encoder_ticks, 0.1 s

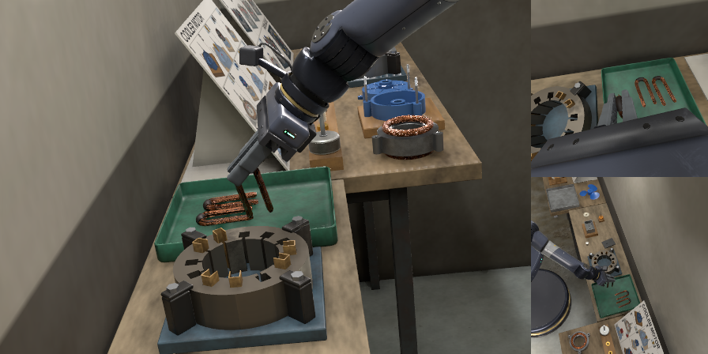R joints 7 42 80 -125 -29 -88, 693 14 107, 64 32 -70, 57 -81 15, 12. Torso joints 469. Camera 134 687 446, 56 -74 -37, -82 -56 -14
2125,2527,2953,625,1720,1046,12,469

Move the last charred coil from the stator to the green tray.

2108,2560,2935,589,1775,1095,9,469
